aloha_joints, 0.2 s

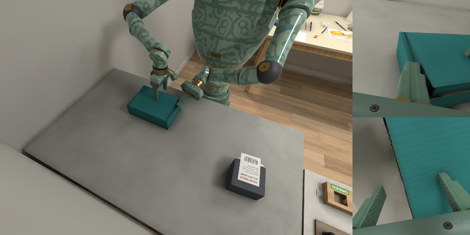R joints 66 38 -86 103 89 -95 1, 436 -166 94, 10 0 -100, 99 8 9, 80. L joints 61 8 -118 93 9 -95 141, 451 -46 83, 90 -25 -37, -27 -96 0, 0. Torso joints 417. Base. Camera 933 217 707, -52 -30 -80, -51 86 0
[1.067, 0.133, -2.056, 1.631, 0.155, -1.651, 2.460, 0.00, 1.148, 0.669, -1.509, 1.797, 1.553, -1.660, 0.017, 0.73, 0.417, 0.000, 0.000, 0.000]

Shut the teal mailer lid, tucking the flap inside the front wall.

[1.067, 0.131, -2.060, 1.625, 0.169, -1.638, 2.452, 0.00, 1.151, 0.647, -1.514, 1.740, 1.626, -1.679, -0.016, 0.73, 0.417, 0.000, 0.000, 0.000]
